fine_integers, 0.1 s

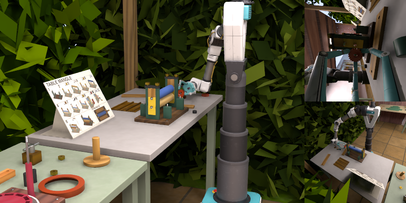R 366 -327 83, 9 100 0, -43 4 -90, 41, tips 0 -26 199, 23 14 199, -24 14 199. Base. Camera -250 2086 634, 31 -92 -24, -95 -31 -1
36621,-32688,8265,-15221,4243,2807,4072,0,-2580,19914,2311,1359,19893,-2359,1446,19908,0,0,0

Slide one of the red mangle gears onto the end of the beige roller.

37282,-31910,8335,-15222,4245,2807,2587,0,-1673,19708,1143,687,19532,-1098,698,19587,-3,14,0
